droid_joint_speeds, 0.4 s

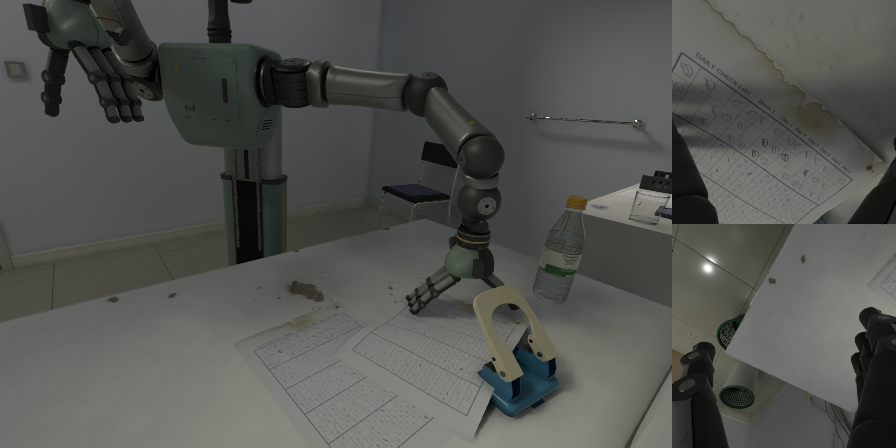R joints 135 -14 -124 61 -73 59 71, 554 80 1174, 0 0 -100, 0 100 0, 126, tips 0 -75 145, 23 74 147, 0 74 147, -23 74 147. L joints 69 89 -93 71 -66 5 -3, 343 721 812, 0 4 -100, -24 97 4, 126, tips 0 103 125, 23 -104 128, 0 -103 128, -23 -103 128. Torso joints 729. Camera 997 614 1206, -91 -24 -34, -27 96 5

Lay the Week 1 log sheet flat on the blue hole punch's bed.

[0.00, 0.00, 0.00, 0.00, 0.00, 0.00, 0.00, 0.00, 0.000, 0.000, 0.000, 0.000, 0.000, 0.000, 0.000, 0.000, 0.000, 0.000, 0.000, 0.000, -0.02, -0.04, 0.00, -0.18, 0.03, 0.06, -0.32, 0.00, 0.000, 0.000, 0.000, 0.000, 0.001, -0.002, 0.000, 0.000, 0.000, 0.000, 0.000, 0.000, 0.000]
